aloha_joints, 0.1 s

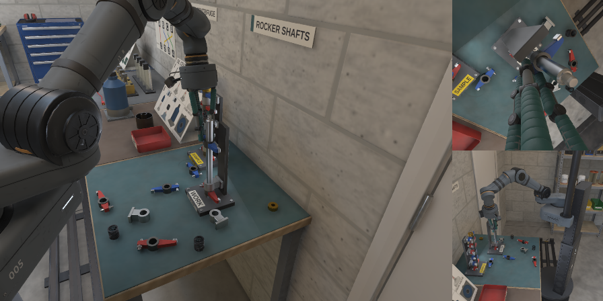R joints -44 -27 49 69 -36 85 22, 355 482 220, 12 -22 -97, 48 -84 25, 23. Torso joints 869. Base. Camera 428 -250 608, -1 86 -51, 100 3 3
[-0.769, -0.478, 0.857, 1.208, -0.628, 1.492, 0.376, 0.18, 0.869, 0.000, 0.000, 0.000]

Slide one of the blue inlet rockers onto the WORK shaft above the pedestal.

[-0.738, -0.518, 0.958, 1.252, -0.575, 1.313, 0.483, 0.00, 0.869, 0.000, 0.000, 0.000]
